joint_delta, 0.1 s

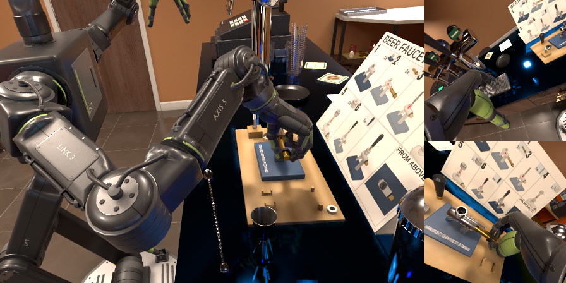R joints 71 52 -57 107 54 -91 53, 532 -257 1042, -3 0 -100, 99 -14 -3, 12, tips 15 33 124, 23 62 125, 6 58 125, -10 41 58, -21 40 52. L joints 117 67 -58 127 101 -110 61, 321 260 1250, 0 0 -100, -100 0 0, 96, tips 15 12 123, 21 -106 124, 4 -106 125, -13 -107 122, -28 -104 102. Torso joints 440. Base. Camera 329 -750 1406, 8 85 -53, 99 -14 -8

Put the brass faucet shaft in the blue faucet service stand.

R538459481452516437464488t501511497i499494498m499495498r500501498l500500500 Lm500500500 B500500500
